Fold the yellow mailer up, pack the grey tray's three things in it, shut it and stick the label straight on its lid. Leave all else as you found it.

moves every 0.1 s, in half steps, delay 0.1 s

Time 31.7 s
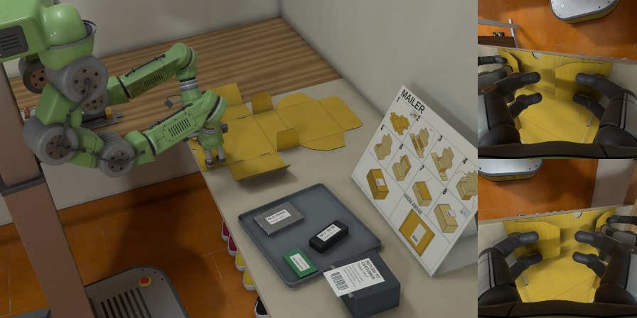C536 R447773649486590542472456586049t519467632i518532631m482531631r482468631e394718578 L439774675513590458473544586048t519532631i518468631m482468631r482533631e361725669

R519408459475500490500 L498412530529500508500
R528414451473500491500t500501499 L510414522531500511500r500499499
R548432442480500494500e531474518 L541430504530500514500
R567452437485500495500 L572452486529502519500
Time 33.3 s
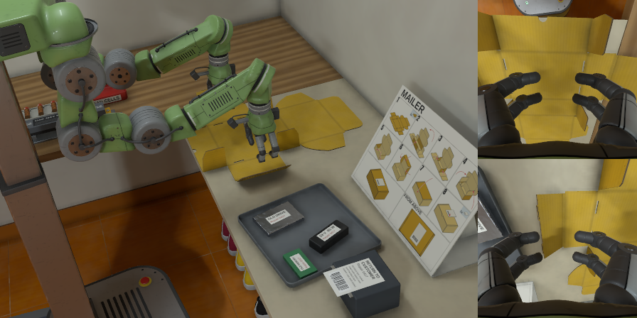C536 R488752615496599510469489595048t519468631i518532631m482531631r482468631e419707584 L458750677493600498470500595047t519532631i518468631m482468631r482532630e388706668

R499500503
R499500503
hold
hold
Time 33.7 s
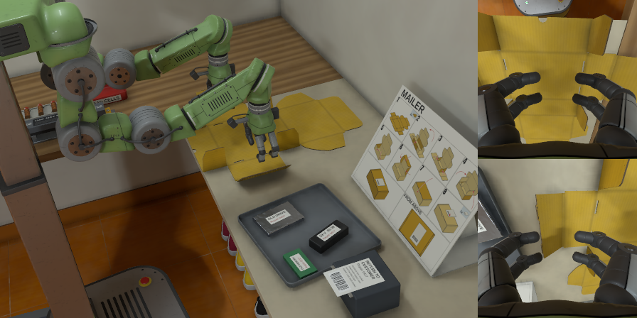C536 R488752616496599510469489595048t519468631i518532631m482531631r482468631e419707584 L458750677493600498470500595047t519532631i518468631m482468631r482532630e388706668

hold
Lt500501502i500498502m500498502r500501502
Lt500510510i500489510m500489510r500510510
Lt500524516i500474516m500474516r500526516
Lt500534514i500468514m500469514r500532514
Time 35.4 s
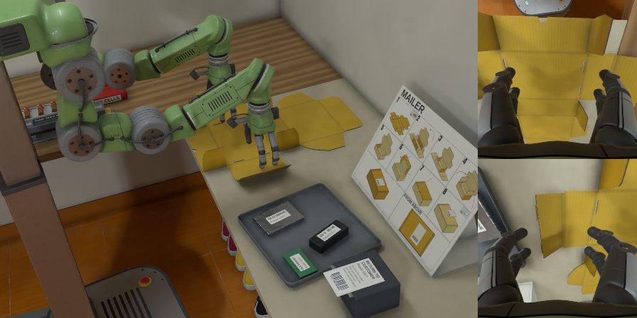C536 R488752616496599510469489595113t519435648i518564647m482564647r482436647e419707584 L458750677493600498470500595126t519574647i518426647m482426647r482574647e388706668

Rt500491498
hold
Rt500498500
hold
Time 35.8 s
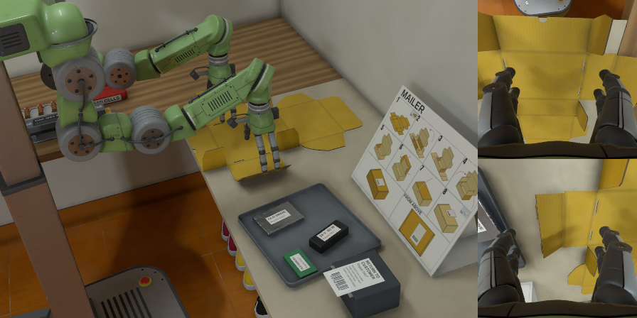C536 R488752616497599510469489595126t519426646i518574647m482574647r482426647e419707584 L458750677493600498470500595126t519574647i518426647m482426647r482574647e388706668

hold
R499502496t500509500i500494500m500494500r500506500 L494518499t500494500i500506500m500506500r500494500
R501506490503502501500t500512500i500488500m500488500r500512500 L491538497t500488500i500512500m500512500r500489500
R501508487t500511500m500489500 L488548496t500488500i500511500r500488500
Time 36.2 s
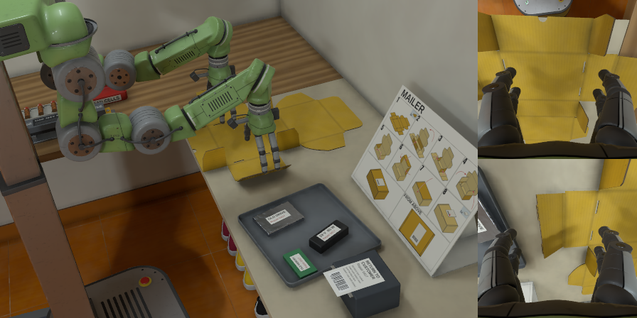C536 R488752615496599510470489595124t518431647i518571647m482571647r482429647e419707584 L458752677493600498470500595125t519571647i518429647m482429647r482570647e388706668

R501508487503500501500t500508499i500490499m500490499r500510499 L488548496t500490499i500510499m500510499r500489499
R501506487503500501500t500506500i500490500m500489500r500510500 L488548496t500494500i500504500m500503500r500496500
R501506487504500499500t500505500i500489500m500489500r500511500 L491548497t500495500i500504500m500504500r500496500
R501508487504500499500t500505500i500488500m500488500r500511500 L491544497t500502501r500497500
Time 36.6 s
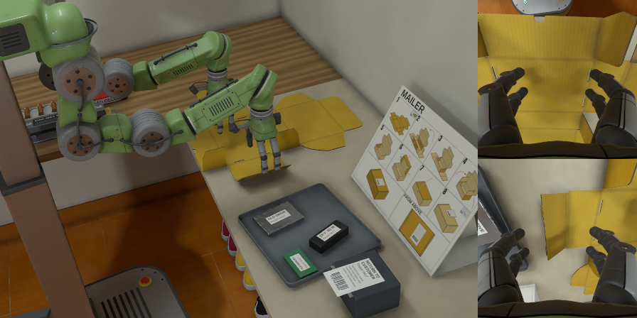C536 R489754612496599514470486594097t518443647i518555647m482555647r482445647e419708582 L456764676493600498470500595101t519557647i518441647m482440647r482559647e384714668

R501508487503500501500t500506500i500489500m500489500r500511500 L492538498t500502501i500509501m500510501r500490501
R502506489503500501500t500507500i500489500m500489500r500511500 L494530499t500501500i500503500m500503500r500499500
R501506490504500502500t500508500i500488500m500488500r500511500 L497522499t500498500i500503500m500503500r500497500
R501508490504500502500t500508500i500488500m500488500r500511500 L497518499t500491500i500508500m500508500r500492500
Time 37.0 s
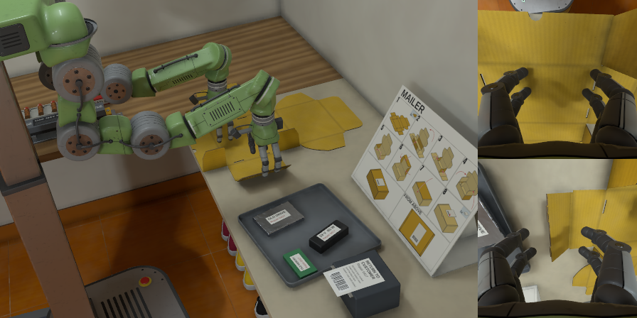C536 R490756610495599516470483594076t518451647i518542647m482542647r482458647e419709581 L455771675493600498470500595096t519558647i518446647m482446647r482554647e383718667

R501510490503500501500t500509500i500489500m500489500r500512500 L497516499t500499500i500500499m500499500r500501500
R499510491504500499500t500509500i500495500m500495500r500505500 L497516499t500500499i500497499m500497499r500504499
R498512494506500501500t500509500i500496500m500496500r500505500 L498516501r500507499
R499512498t500503500 L498518501
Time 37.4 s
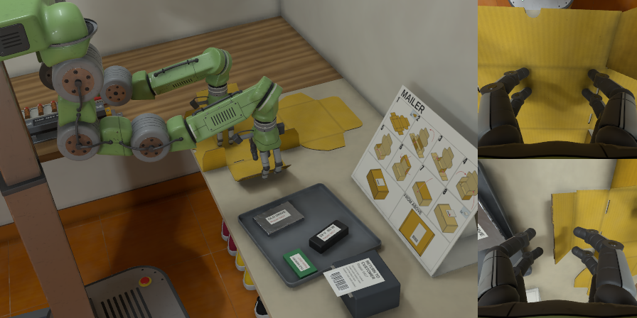C536 R490759608494598519470480593056t518462647i518533647m482533647r482467647e419710580 L455775675494600498470500595094t519556647i518446646m482446647r482554647e382719667

R498512501503500501500t500503499i500491498m500492498r500509498 L497518499m500498500
R498512504503500501500t500502500i500499500m500499500r500501500 L496518501
R498514508t500505500 L496518501499500503500m500498501r500501501
R499512510 Lm500497501
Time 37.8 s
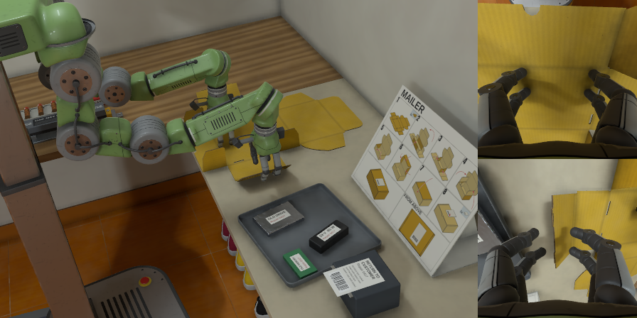C536 R489761609493598521471478593048t518465647i518529646m482529647r482470647e419711580 L455775675495600498470500595096t519556646i518444646m482445646r482556646e382719667

R498510511503500501500i500497499m500497499r500503499
R497508514t500502500i500501500m500501500r500499500
R497508514i500501500r500499500 Lm500496501e506480501
R496508512 Lr500501501e506480501
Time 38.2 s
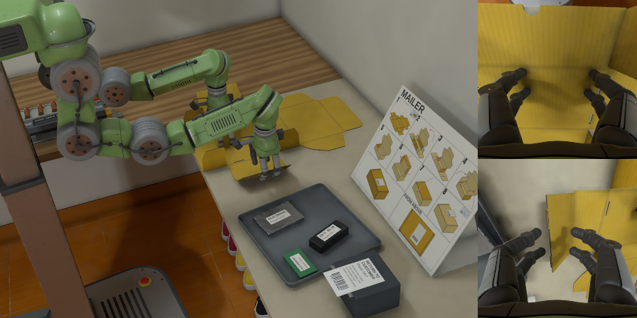C536 R489763611493597522471477593046t518469647i518530646m482530647r482470647e419712580 L455775675496600498470500595096t519556646i518444646m482445646r482556646e382719667

R497510514503500501500r500499500 Le506482501
R492518529509500503500
R488522544515500505500 Lm500496500r500502501
R485516550515500505500 Lm500495500
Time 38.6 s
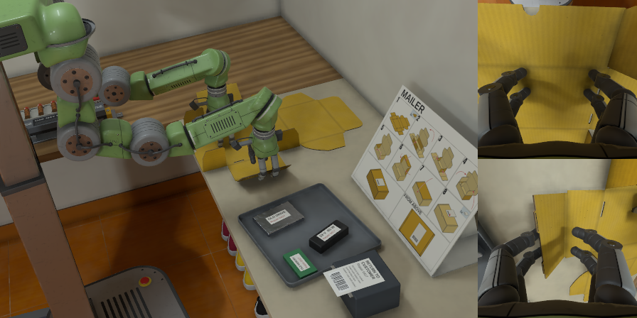C536 R487767617491596528471471591046t518469647i518531647m482531647r482469647e418714581 L455775675496600498470500595096t519556646i518444646m482445647r482555646e382719667

R487502549511500502500
R488482544
R489466538
R490458535 Lm500494500r500503501
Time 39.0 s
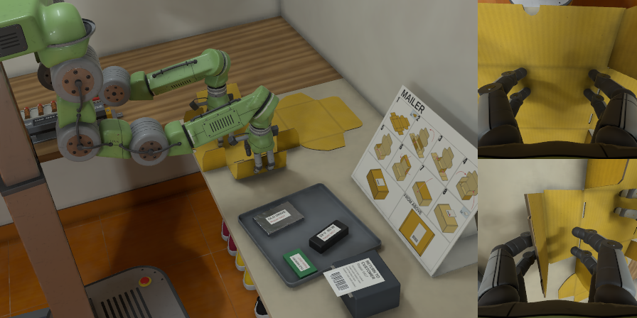C536 R484765625490594532471466590047t518468647i518531647m482531647r482468647e418714582 L455775675496600499470500595096t519556646i518444646m482445647r482555647e382719667

R490458535501500502500t500502500r500502500
R489460538
R487464542r500503500 Lm500493500
R487468546
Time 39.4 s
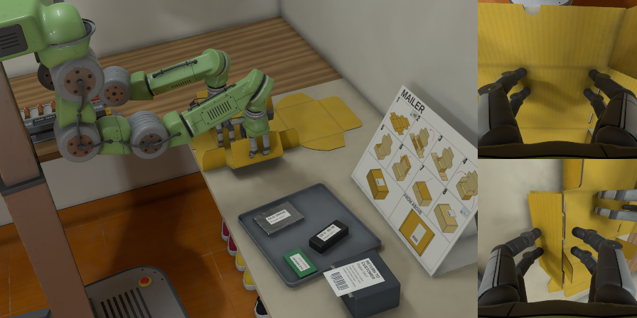C536 R482755634490594533472466590047t518468647i518531647m482531647r482468647e417709585 L455775675495600499470500595096t519556646i518444646m482445647r482555647e382719667

R487474546t500503500r500503500 Lr500503500
R487480549t500503499 Lm500493500
R485486550r500504499
R487492549503500501500t500500499 Lr500504500e506486501
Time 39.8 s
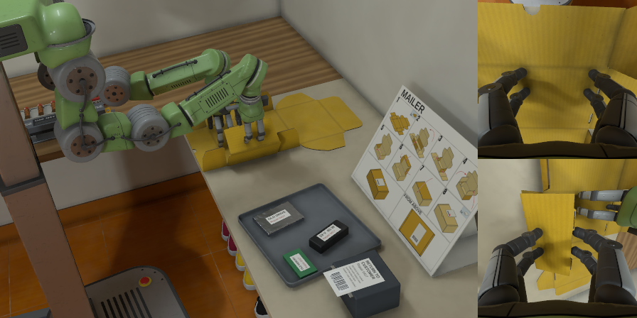C536 R478750644490594533472466590045t518471646i518531647m482531647r482467647e418707589 L455775675496600499470500595096t519556646i518444646m482444647r482555647e382719667

R488496544504500502500t500498500r500505499e500502507 Le503486501
R492500529i500499500e503508508
R498504511e502506503 Lr500504499
Rm500498499e501504502
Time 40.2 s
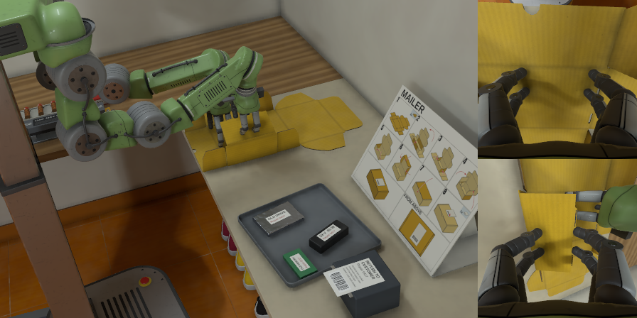C536 R477749650490594534472465589048t518469646i518533647m482533647r482469646e418707591 L455775675496600499470500595096t519556646i518444646m482444647r482555647e382717667

Ri500497499m500497499r500504501
hold
R503504493500500500500m500496499 Lm500494499r500504500
R511494466489500498500i500496500
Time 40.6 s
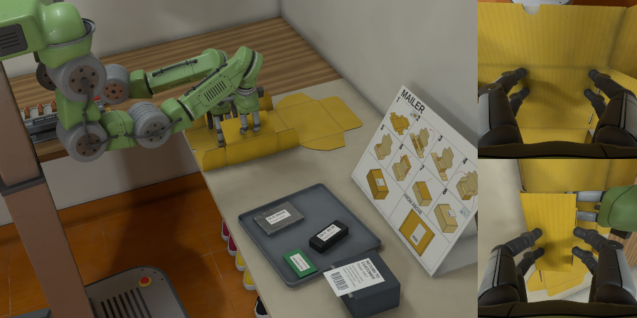C536 R477749649490594534472465589048t518469646i518532647m482533647r482469647e418707591 L455775675496600498470501595096t519556646i518444646m482443647r482556646e382717667

R521484434478500495500t500502500i500499500m500499500r500504500
R525472421474500493500t500508500i500501500m500501500r500507500
R521464426474500493500t500511501m500503501r500501500 Lm500495500
R498452453480500494500t500511500i500502500r500499500
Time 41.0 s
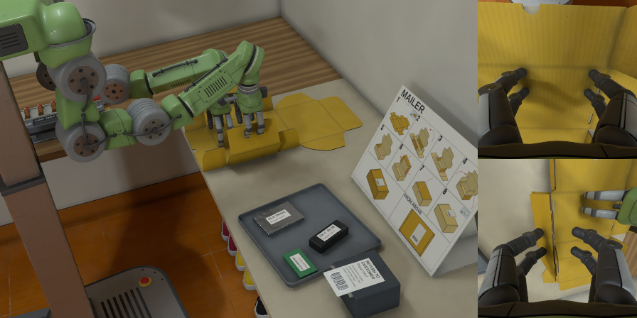C536 R481743635495598518471481594040t518476646i518531647m482531646r482475647e419702589 L455775675496600498470500595096t519556646i518444646m482443646r482556646e382717667

R470446479486500497500t500501500i500494500m500495500r500505499e480478499 Lm500496500r500505501
R439464490489500498500t500504498i500485498m500485498r500514497e458500491
R420494490489498498500t500504500i500496500m500495500r500505500e440518482
R418524496489498498500t500504500i500494500m500494500r500504500
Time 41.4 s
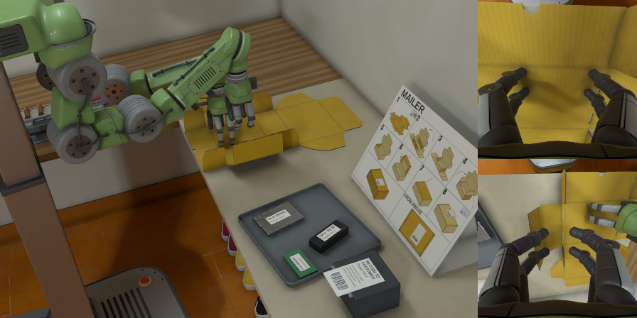C536 R470736631498600510470490595025t518482646i518523646m482523646r482482645e411702587 L455775675496600499470500595096t519556646i518444646m482443646r482556647e382718667

R431546507489500498500t500502501i500497501m500497501r500502502 Lm500496500r500504500
R450568523487500499500
R466576529487500499500i500495500m500495500r500502500
R483550521i500495500m500495500
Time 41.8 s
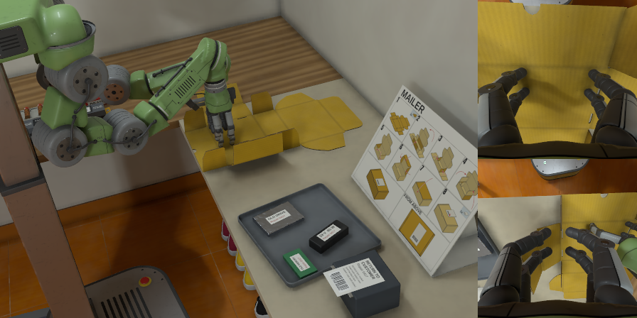C536 R459749634500600501470499595020t518484647i518520647m482520647r482484647e403709586 L455775675496600499470500595096t519556646i518444646m482443646r482556647e382718667

R495518508t500505498i500494498m500494498r500507497 Lm500497500
Rt500501500i500498500m500498500r500501500
Rm500499500r500499500
Rt500498501r500497501
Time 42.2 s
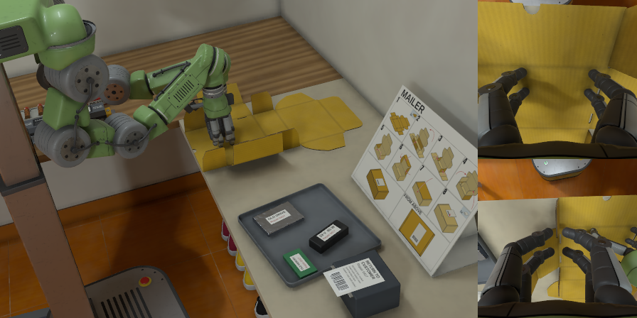C536 R458751635500600500470500595014t518486646i518516646m482516646r482487646e403711586 L455775675496600499470500595096t519556646i518444646m482443646r482556647e382718667

hold
R501500502t500499500
R503502501 Lm500498501
R503502501 Lr500503500
hold
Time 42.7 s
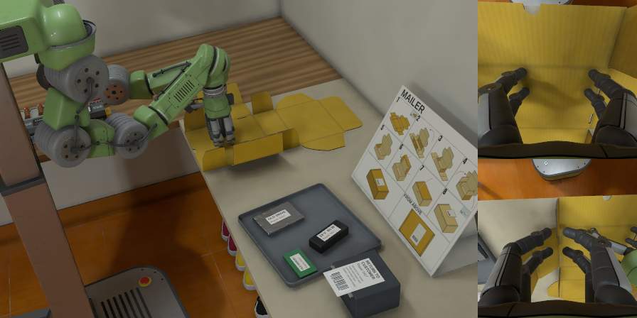C536 R458751635500600500470500595017t518484647i518516646m482516646r482484646e403711586 L455775675496600499470500595096t519556646i518444646m482443646r482556647e382718667

hold
R501520502
R501542502
R501550502
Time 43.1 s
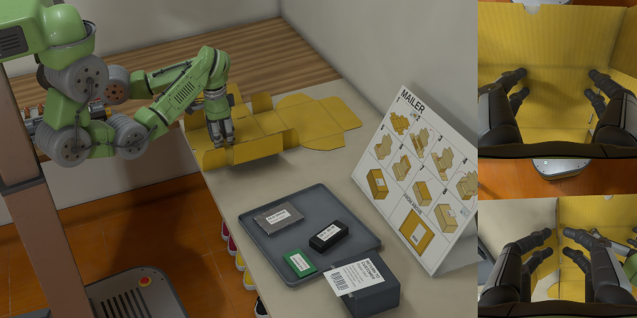C536 R458756635500600500470500595017t518484647i518516646m482516646r482484646e403713586 L455775675496600498470500595096t519556646i518444646m482443647r482556646e382718667

R499546503
R498530501
R500510500
Lm500499500r500502500
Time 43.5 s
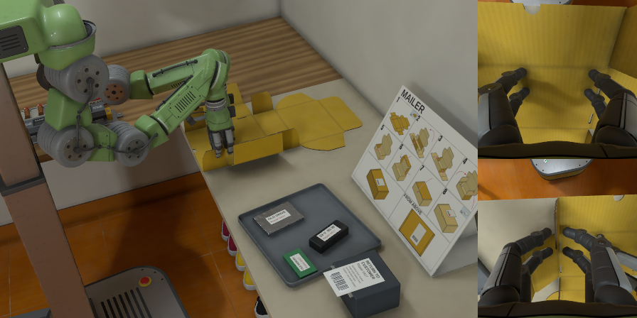C536 R458762635500600500470500595017t518484647i518516646m482516646r482484646e402716586 L455775675496600498470500595096t519556646i518444646m482443647r482556646e382718667

Rt500503500i500497500m500498500r500502500
Rt500505500i500495500m500495500r500504500
hold
Rt500505500i500495500m500495500r500504500 Lr500502501
Rt500505500i500495500m500495500r500504500
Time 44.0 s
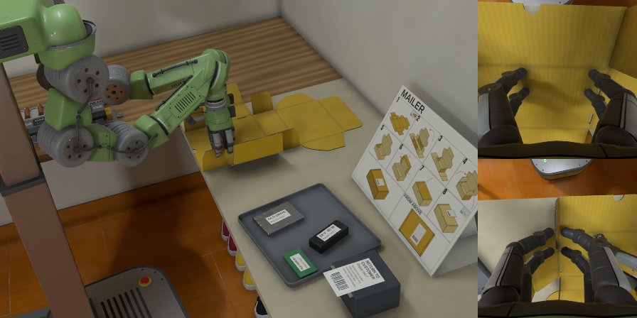C536 R458762635500600500470500595008t518489647i518512647m482512646r482488646e402717586 L455775675496600498470500595096t519556646i518444646m482443646r482557646e382718667

Rt500505500i500495500m500495500r500504500
Rt500505500i500495500m500495500r500504500
Rt500500499i500499500m500495500r500504500 Lm500500501
Rt500499499r500504500
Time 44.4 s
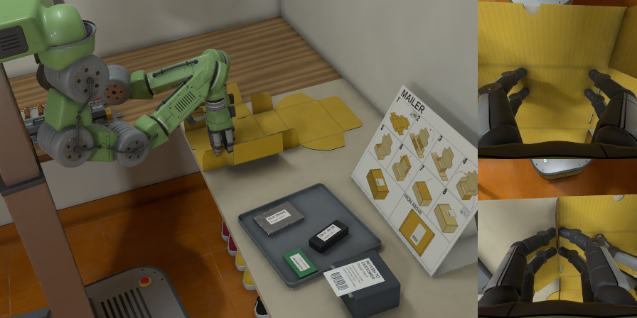C536 R458762635500600500470500595000t518493647i518509647m482507647r482492646e402716586 L455775675496600499470500595096t519556646i518444646m482443646r482556647e382718667

Rt500508497i500488495m500490496r500509496 Lr500501501
Rt500522489i500471483m500473483r500527484
Rt500532479i500458468m500460467r500540468
R501500502t500533476i500455463m500458463r500542465
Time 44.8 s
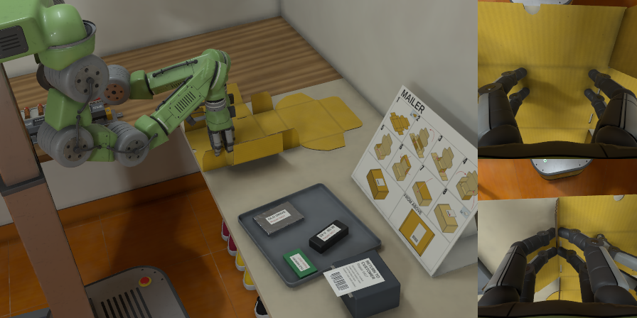C536 R458762635500600500470500595000t518494646i518507647m482504646r482494646e402717586 L455775675496600499470500595096t519556646i518444646m482443647r482556647e382718667

R505498504t500532477m500459464
R510494505499500498500m500459465 Lr500501500
R520492506501500497500t500531478
R528492510501500494500
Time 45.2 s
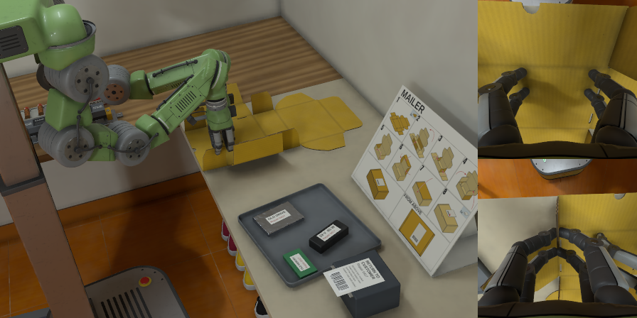C536 R460761636501600500470500595000t518495646i518507646m482504645r482495645e404716587 L455775675496600499470500595096t519556646i518444646m482443647r482556647e382718667

R536494512501500494500
R540496514503500493500 Lm500501500
R541500516503500493500 Lm500502501r500500501
R540506514502500492500 Lm500503501r500499501
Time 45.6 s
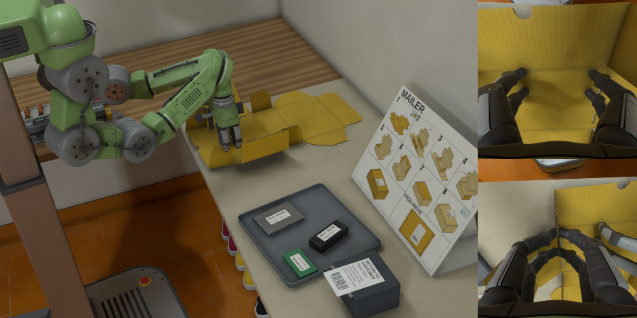C536 R467761638504600501470500595000t518495646i518507646m482504645r482495645e408716590 L456775675496600498469500595096t519556646i518444646m482442646r482558646e382718667

R538514514502500492500 Li500500501r500497501
R536524512502502492500 Li500501501r500495501
R535536510503502493500 Lm500502500r500494501
R534546511503502493500 Li500504502r500493501
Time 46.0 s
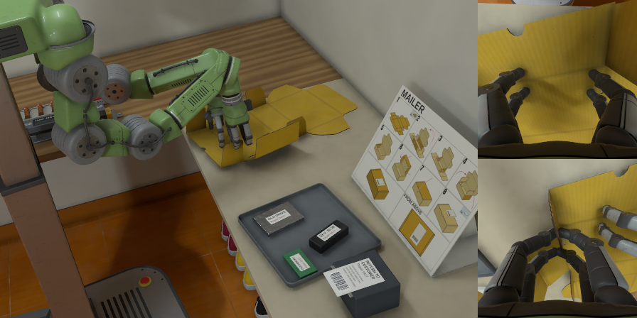C536 R473761640508600502469501595000t518495645i518507646m482504645r482495645e411717592 L455775675496600498469501595099t519556646i518441646m482444647r482561646e383717668

R528554510503502493500t501532478i500457466 Li500505502r500492501
R522560507503502493500 Lr500492501
R515556505 Lr500492501
R509542503 Li500500499r500491501
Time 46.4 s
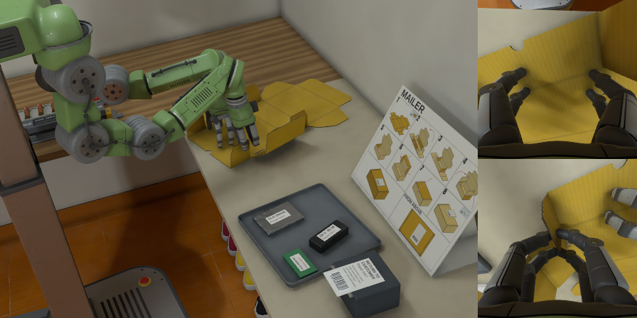C536 R479765642512599504469500595000t517492646i518504643m482504645r482495645e413719593 L454775675496600498469500595095t519556646i518445647m482444646r482559646e382718667

R507538503t502536476i500460469 Li500499499
Rt501528484i500468479m500467476r500533477 Lm500501501r500491501
Rt500510496i500488495m500487494r500513494
Rt500499500i500500501m500501500r500500501 Lr500491501
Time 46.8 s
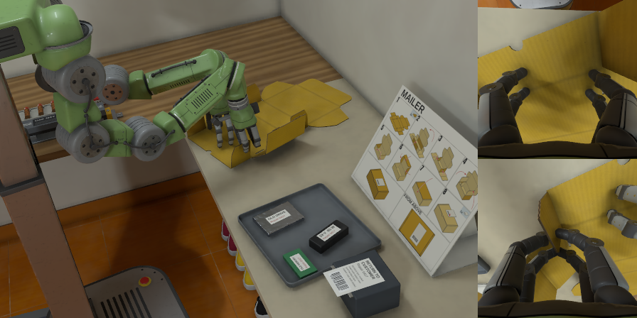C536 R479765642512599504469500595000t517491646i518504643m482504645r482494645e414719593 L454775675496600498469500595096t519556646i518445647m482444646r482558646e382718667

Ri500502501r500499500 Lr500491502
Rt500499499i500503500m500501499r500499499 Lr500491502
Rt500499499i500503500m500501499r500498499
Rt501495500i500507501m500506500r500494500
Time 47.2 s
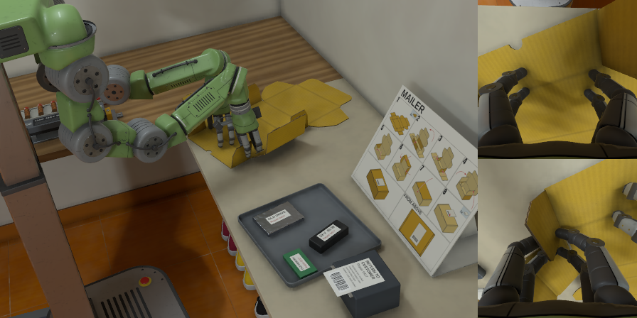C536 R480770643512599504470500595001t517488647i518505643m482507646r482492646e413720593 L455775676495600499470500595096t519556646i518445647m482444646r482555646e382718667

Rt501495500i500510503m500508501r500493501
Rm500508501
Rt501499500i500505502r500496501
R500498500t501499500i500504501m500505500r500496500 L497512499t500497500i500503500m500504501r500494501
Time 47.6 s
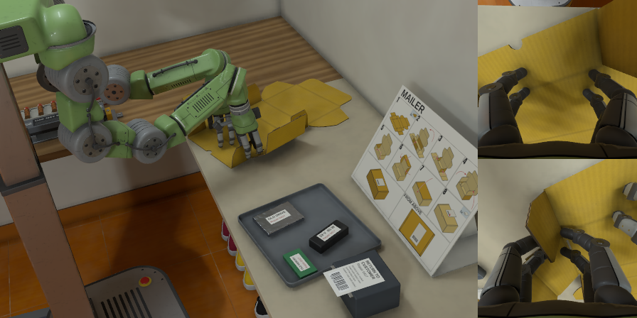C536 R480770642512599504470500595015t518483647i518514646m482514646r482486646e413720593 L455775676495600499470500595096t519556646i518445647m482444646r482554647e382718667

R504478502498500501500t501493500i500509501m500509500r500491500 L512478507498498501500t500491500i500509500m500509500r500491500
R509456503498500504500t500488500i500514500m500514500r500486500 L526436514499498498500t500488500i500512500m500512500r500488500
R510442505t500483500i500517500m500517500r500483500 L535400520501500494500t500490500i500512500m500511500r500489500
R509442503499500503500t500482500i500519500m500519500r500481500 L527396523501500494500t500493500i500512500m500512500r500488500
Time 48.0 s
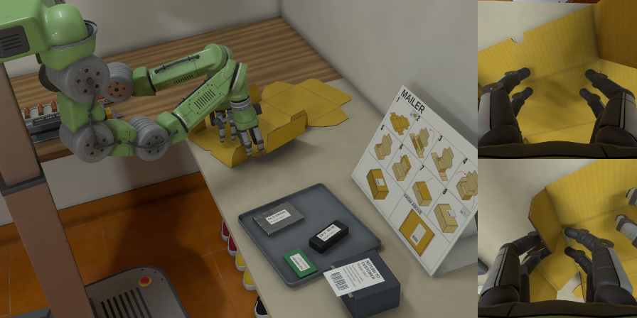C536 R481764643511599503470500595034t519475647i518524646m482524647r482476647e415717595 L459766678496600499470500595077t519547646i518453647m482453647r482545647e386712668

R509446506499500506500t500482500i500519500m500519500r500481500 L520402537501500494500t500496500i500512500m500512500r500488500
R511448510t500484500i500518500m500518500r500482500 L510416556498500494500t500495500i500511500m500512500r500495500
R514452515498500504500m500512500 L497448580492500495500t500493500i500505500m500505500r500495500
R513460516 L483478599489500498500t500493501i500501500m500501500r500499500
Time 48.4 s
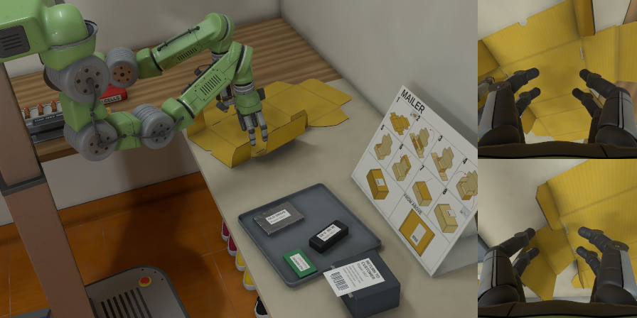C536 R484752645508600503470500595077t519453647i518546647m482546647r482454647e420709598 L463747687501600498470502595058t519540646i518466647m482466647r482534647e389703674

R508474512499500503500 L474490607489500498500t500491499i500513497m500513497r500484497
L472494600491500497500t500499500i500502500m500503500r500498500
L480496561t500498500i500501500r500498500
L491498520t500499500m500496501r500506501
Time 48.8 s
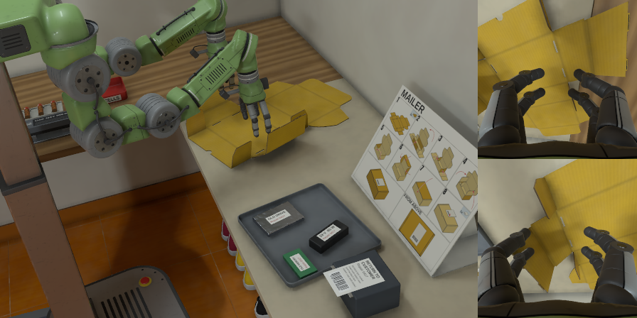C536 R485748647506600502470500595083t519450647i518550647m482550647r482450647e422706600 L458745709503599490470511595044t519533646i518473646m482473646r482526646e388702683

Lt500497500
L499498496t500498500
L498500497500500500500
L499500498
